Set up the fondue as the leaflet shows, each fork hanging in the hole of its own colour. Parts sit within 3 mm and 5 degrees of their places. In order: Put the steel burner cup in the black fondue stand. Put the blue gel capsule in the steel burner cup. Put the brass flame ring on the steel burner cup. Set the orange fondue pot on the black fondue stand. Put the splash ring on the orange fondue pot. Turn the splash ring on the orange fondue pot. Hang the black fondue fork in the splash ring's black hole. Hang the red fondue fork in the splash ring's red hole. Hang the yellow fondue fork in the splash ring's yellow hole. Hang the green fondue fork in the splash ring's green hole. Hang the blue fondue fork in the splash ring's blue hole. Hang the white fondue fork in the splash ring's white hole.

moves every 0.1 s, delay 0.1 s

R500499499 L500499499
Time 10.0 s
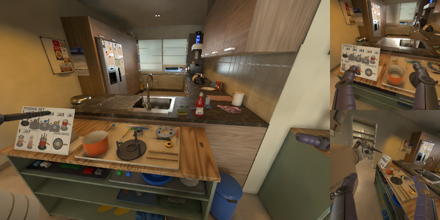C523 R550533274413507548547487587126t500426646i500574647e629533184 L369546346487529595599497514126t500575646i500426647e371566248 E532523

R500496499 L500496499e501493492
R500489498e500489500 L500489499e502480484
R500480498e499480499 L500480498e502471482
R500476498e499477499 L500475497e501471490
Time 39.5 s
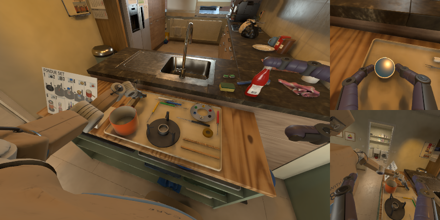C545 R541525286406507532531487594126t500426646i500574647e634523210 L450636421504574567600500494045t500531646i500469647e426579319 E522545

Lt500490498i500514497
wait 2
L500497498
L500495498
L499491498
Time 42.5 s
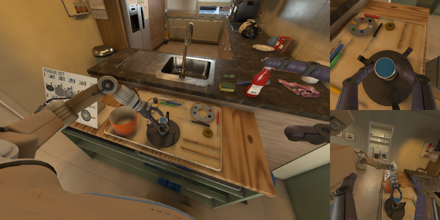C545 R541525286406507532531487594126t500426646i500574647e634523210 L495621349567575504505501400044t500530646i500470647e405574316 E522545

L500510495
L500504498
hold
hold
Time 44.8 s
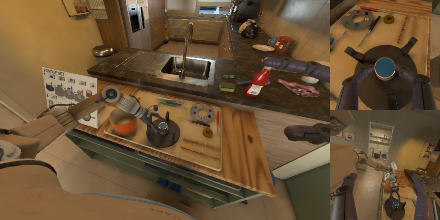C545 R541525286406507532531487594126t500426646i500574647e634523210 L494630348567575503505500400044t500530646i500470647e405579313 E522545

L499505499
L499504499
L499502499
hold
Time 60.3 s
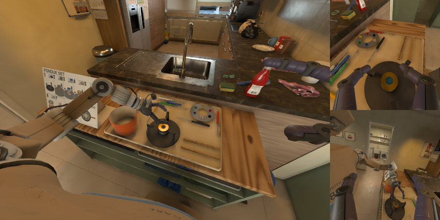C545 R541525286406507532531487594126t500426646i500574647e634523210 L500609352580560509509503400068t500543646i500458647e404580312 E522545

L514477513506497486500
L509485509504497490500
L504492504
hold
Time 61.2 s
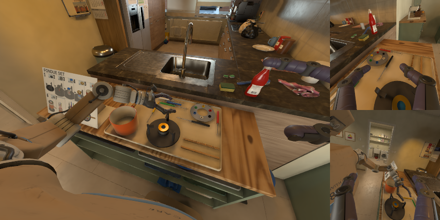C545 R541525286406507532531487594126t500426646i500574647e634523210 L506599358590540518515509402068t500543646i500458647e406584309 E522545

B496505529
B494507544
B492509556
B490511564
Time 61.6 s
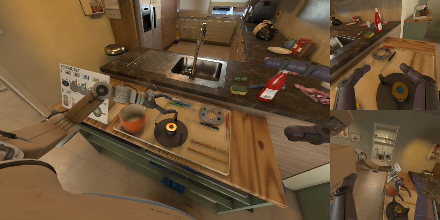C545 R541525286406507532531487594126t500426646i500574647e634523207 L506599358590540518515509402068t500543646i500458647e408584311 E522545

B490512571
B489512574
B489512573
B490512569
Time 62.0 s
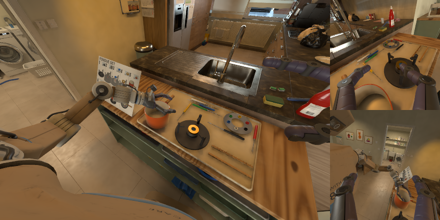C545 R541525286406507532531487594126t500426646i500574647e635523206 L506599358590540518515509402068t500543646i500458647e409584311 E522545

B492510562
B493508550
B495506536
L501498498 B497504520
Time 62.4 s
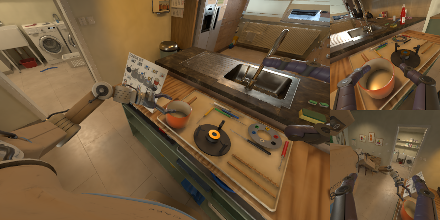C545 R541525286406507532531487594126t500426646i500574647e635523208 L506599358590540518515509402068t500543646i500458647e408584310 E522545

hold
hold
hold
hold
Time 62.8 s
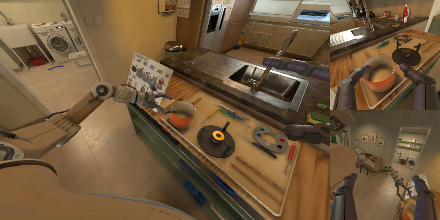C545 R541525286406507532531487594126t500426646i500574647e634523210 L506599358590540518515509402068t500543646i500458647e406584309 E522545

hold
hold
E493500
E471499
E439497
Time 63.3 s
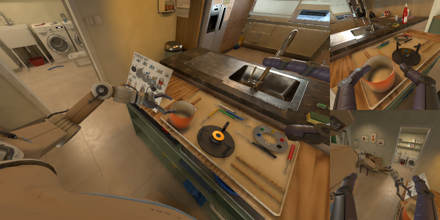C545 R541525286406507532531487594126t500426646i500574647e634523210 L506599358590540518516509402068t500543646i500458647e405584309 E522545

E408495
E390494
E392495
E413496
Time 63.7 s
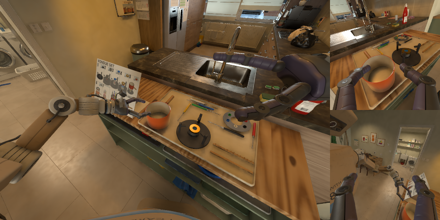C544 R522525296400507501500487599126t500426646i500574647e634524253 L466599354580540545545509411068t500543646i500458647e386585276 E504544

hold
hold
hold
hold
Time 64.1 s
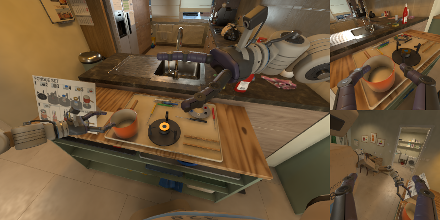C544 R502525300404507472472487595126t500426646i500574647e621524292 L431599339563540566569509428068t500543646i500458647e377585241 E487544

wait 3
Lt500501500i500499500
Lt500513500i500487500
Lt500533496i500466496
Lt500549486i500449487
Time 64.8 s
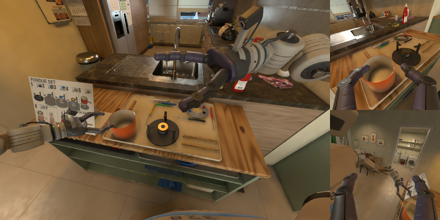C544 R501525300404507471471487595126t500426646i500574647e621524293 L430599339563540567570509429081t500549647i500452647e377585240 E487544

Lt500543482i500452482
Lt500527485
Lt500513491
Li500495496
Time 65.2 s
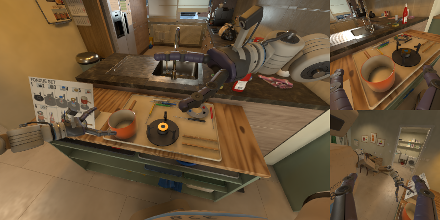C544 R501525300404507471471487595126t500426646i500574647e621524293 L430599339563540567570509429126t500593634i500401631e377585240 E487544

Lt500505494
Lt500501498
L501499501500499500500t500495503i500505503
L502499506501497500500t500495504
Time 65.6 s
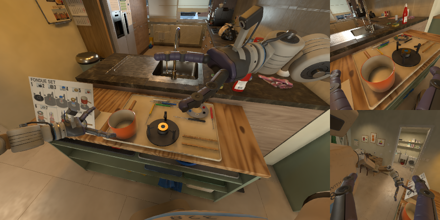C544 R501525300404507471471487595126t500426646i500574647e621524293 L430599339563540567570509429126t500601627i500398629e377585240 E487544

L503500513501492501500t500495504i500506503
L505502524502486502500t500496504i500506503
L507504531502481502500t500496503
L508505534500475501500i500505504
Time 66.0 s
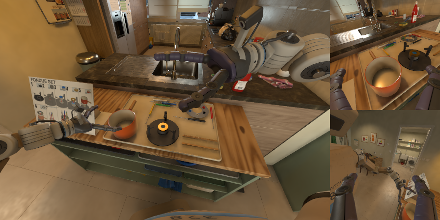C544 R501525300404507471471487595126t500426646i500574647e621524293 L432600347552540575579511440126t500595632i500407634e381587243 E487544

L508506530498472500500t500499501i500501501
L508507522496471499500t500497502i500507504
L509509513493472498500t500500501i500499499
L510512503490473496500e531510513
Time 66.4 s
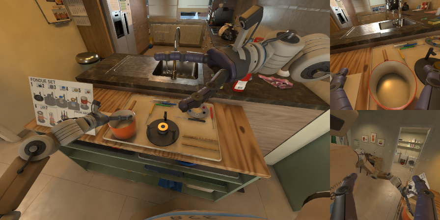C544 R501525300404507471471487595126t500426646i500574647e621524293 L434604359521543588596509473126t500592634i500411637e394595248 E487544

L511516495489476495500e523504512
L509518491490481496500
L507517491493487497500
L503513494496493499500
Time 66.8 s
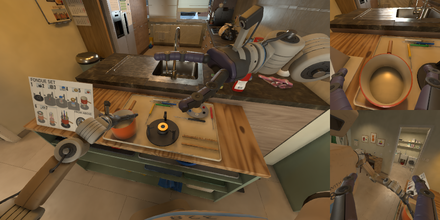C544 R501525300404507471471487595126t500426646i500574647e620524293 L437611357498556583600501502126t500593634i500408635e404598252 E487544

L500509497
hold
L500500499
hold
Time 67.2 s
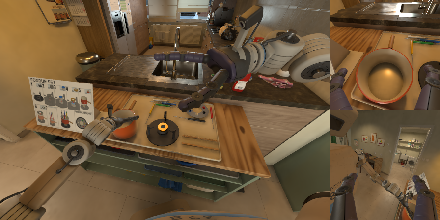C544 R501525300404507471471487595126t500426646i500574647e620524293 L438615357495557582600501506126t500593634i500408635e405598253 E487544

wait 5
L498499498
hold
hold
hold
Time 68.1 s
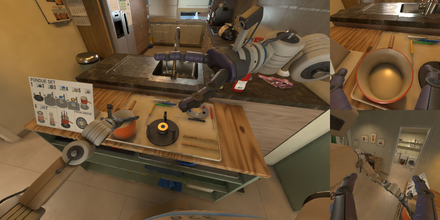C544 R501525300404507471471487595126t500426646i500574647e621524293 L438615356495557582600501506126t500593634i500408635e405598253 E487544

L499503499500500499500
L498508499
L498515498
L498519498
L499516498
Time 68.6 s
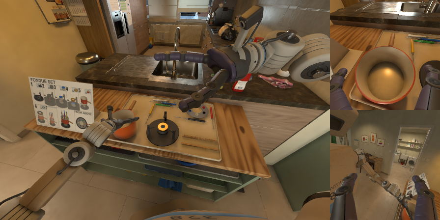C544 R501525300404507471471487595126t500426646i500574647e620524293 L437618356495558582600500506126t500593634i500408635e404598252 E487544

L499510499
hold
hold
hold
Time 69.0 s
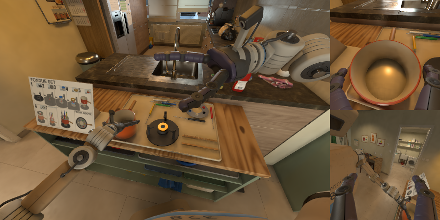C544 R501525300404507471471487595126t500426646i500574647e621524293 L437624356495558582600500506126t500593634i500408635e404599251 E487544

Lt500494505i500505504
hold
Lt500493505i500506504
Lt500492505i500506504
Lt500493504i500506504
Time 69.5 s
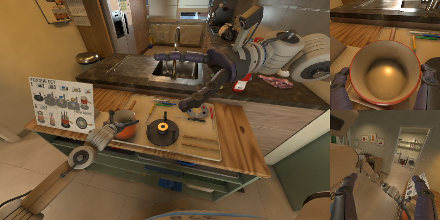C544 R501525300404507471471487595126t500426646i500574647e621524293 L437624356495558582600500506126t500587639i500413638e404599251 E487544

hold
Lt500501499i500505503
Li500505503
Lt500495502i500509504
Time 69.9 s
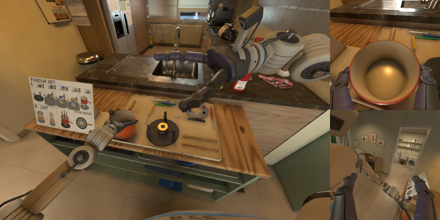C544 R501525300404507471471487595126t500426646i500574647e620524293 L437624356495558582600500506126t500582642i500418642e404599251 E487544

L499499499t500493503i500507503
Lt500491504i500508503
Lt500491504i500509504
Lt500491504i500511504
Lt500490505i500513505
Lt500489504i500514505
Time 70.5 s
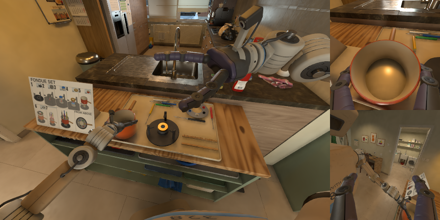C544 R501525300404507471471487595126t500426646i500574647e620524293 L437624357496557582600500506126t500580642i500420643e404599251 E487544

Lt500488505i500515506
Lt500488505i500517506
Lt500487505i500519506
Lt500486505i500521507
hold
Lt500485505i500524507
Lt500484506i500525508
L500499498500502500500t500483506i500527508
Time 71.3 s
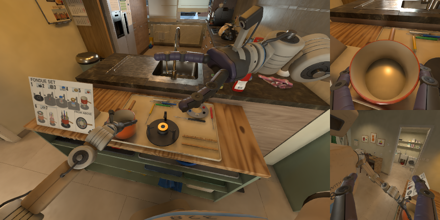C544 R501525300404507471471487595126t500426646i500574647e621524293 L437624357496558582600499506126t500579643i500420643e404599251 E487544

L499499499500505500500t500482506i500529508e496500498
L499499499500508500500i500530508
L497499499501512501500t500481506i500532508
L497499499501516501500t500480506i500534508
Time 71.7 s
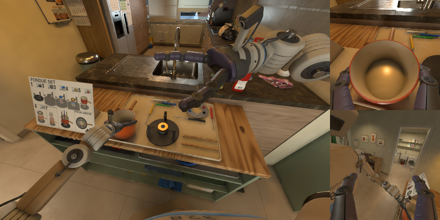C544 R501525300404507471471487595126t500426646i500574647e620524293 L437623357502558582600499498126t500578643i500420643e403599250 E487544

L496499500500520500500t500478507i500535509
L496500499500522500500t500477507i500536509
L495500499500523501500t500476507i500538509
L495500500500524501500t500475507i500539509
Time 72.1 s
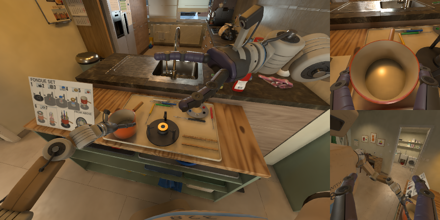C544 R501525300404507471471487595126t500426646i500574647e621524293 L436623357524557579596499471126t500578643i500421643e399598249 E487544

L495500501500524500500t500474507i500541509
L495500501500524500500i500543509
L496500500500523501500t500473507i500545509
L497500500500521501500
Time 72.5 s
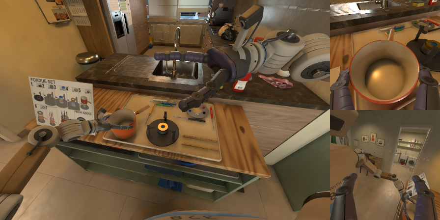C544 R501525300404507471471487595126t500426646i500574647e621524293 L435623358548557567582499442126t500578644i500420643e394590256 E487544

L498500500500519500500
L498500501500516500500
L498500500500513501500
L499500500500511501500
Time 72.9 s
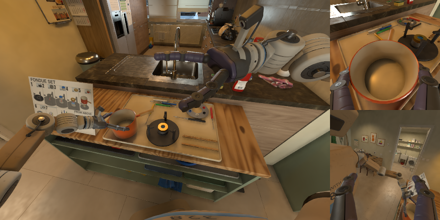C544 R501525300404507471471487595126t500426646i500574647e621524293 L435623358562557554566499425126t500578644i500420643e393579266 E487544

L499500499500509501500
L499500499500506501500
L499499498500504501500
L500499498500503500500i500547509
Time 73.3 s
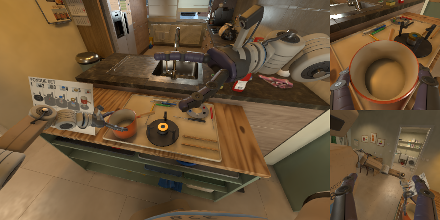C544 R501525300404507471471487595126t500426646i500574647e621524293 L435623359567557547558499418126t500578644i500420643e397569274 E487544

hold
L500499497500501501500
hold
hold
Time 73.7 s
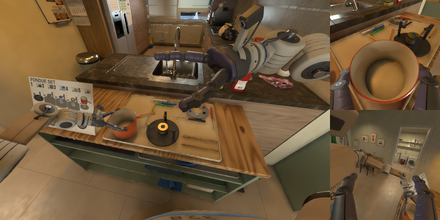C544 R501525300404507471471487595126t500426646i500574647e621524293 L435623359569557545555499417126t500578644i500421643e400565277 E487544

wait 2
Lt500486505i500523507
Lt500499500i500500501
Lt500502499i500498499
L499499498t500504497i500496497
Lt500512491i500490492
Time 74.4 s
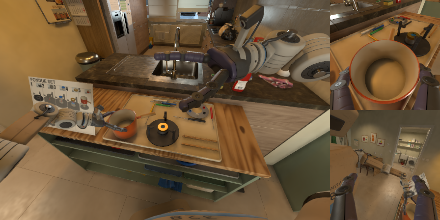C544 R501525300404507471471487595126t500426646i500574647e621524293 L435624358568557545555499417126t500580642i500418642e400565277 E487544

Lt500515489i500486491
Lt500510493i500492495
Lt500503498i500497498
Lt500499501
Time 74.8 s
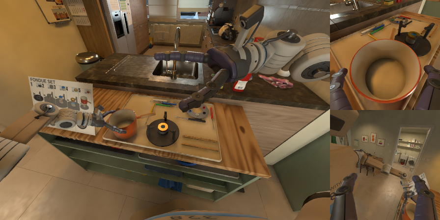C544 R501525300404507471471487595126t500426646i500574647e621524292 L435624359568558545555499417126t500594633i500407635e400564278 E487544

hold
Lt500499501
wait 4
Rt500495498i500505498
Rt500486492i500515493
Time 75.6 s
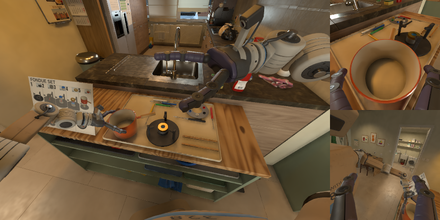C544 R501525300404507471471487595126t500426646i500574647e621524292 L435624359568558545555499417126t500592634i500408635e400564278 E487544

Rt500478485i500523486
Rt500478483i500524484
Rt500484486
Rt500493493
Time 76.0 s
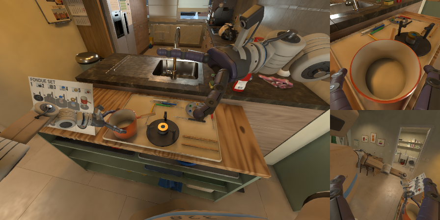C544 R501525300404507471471487595126t500402631i500597634e621524292 L435624359568558545555499417126t500592634i500408635e400564278 E487544

hold
hold
R495501503500502499500t500505504i500495503 L501496496
R488503509500504497500 L501493496
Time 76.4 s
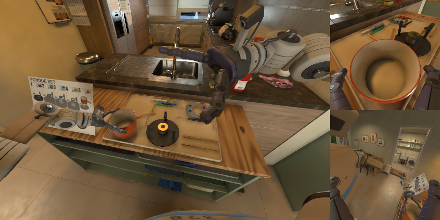C544 R501525300404507472471487595126t500399626i500602629e621524292 L435624359568558545555499417126t500592634i500408635e400564278 E487544

R479508518500507494500t500505504 L500487496
R471514526500511492500t500505504i500496501 L500480497
R464521531500514491500t500504504i500496502 L500470497
R463526533499515490500i500496502e464485523 L501461496
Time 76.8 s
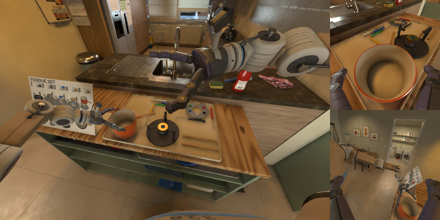C544 R492530310403516483481489598126t500405632i500595633e615520298 L435618359568558545556499417126t500592634i500408635e397566275 E487544

R463532534498515490500t500505503i500492505e461486523 L501449496e485487496
R464535533499514490500t500501501i500499501 L501441497e484475499
R466539531498514491500i500499500 L502437497501501500500e484465501
R468541529498514491500i500502498 L502436496501503501500e489457502
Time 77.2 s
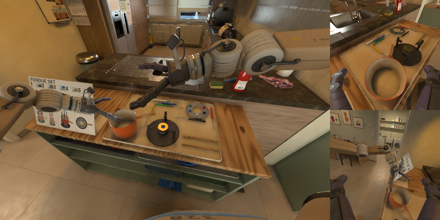C544 R476545325404529501499493600126t500409635i500590636e600515307 L435596358568558546556500417126t500592634i500408635e390561273 E487544

R470543528498513492500i500501499 L502438496503505502500e492451506
R471545527498513492500 L501441496505507504500e498450505
R472546526497512493500 L501448497507510506500e506450507
R473549525497512493500 L502455497508512507500e511451506
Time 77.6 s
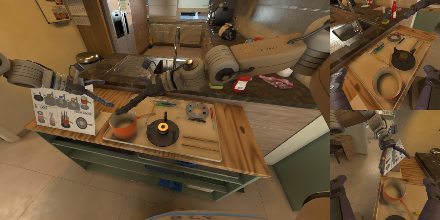C544 R463564337410541516516496599126t500408634i500592635e582517314 L435572357569558543549507413126t500592634i500408635e386544273 E487544

R475550524497512494500 L502470497509513508500e516461506
R475550524497511494500 L502481497510514509500e516470506
R476549522497510494500 L503498496510514509500e513484505
R477550521497510495500 L503510496509514508500e510494506
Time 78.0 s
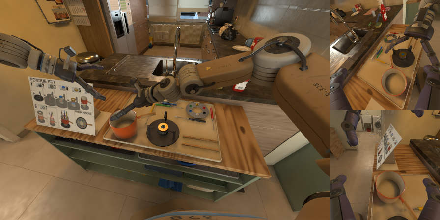C544 R453585348417549527530499595126t500408634i500592635e564526319 L435561357569561538530524408126t500592634i500408635e390527275 E487544

R479550520498510495500 L502516496508512506500e508501505
R482547517498509496500 L502513497506508504500
R487539512498507497500 L503508497503504502500
R492534508499505498500
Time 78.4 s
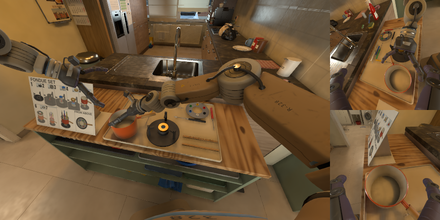C544 R444606356425556535542500591126t500408634i500592635e547539317 L436567356570563534513535407126t500592634i500408635e392526276 E487544

R497523504
R500513501 L502499497
R502505499 L502499497
R502501499
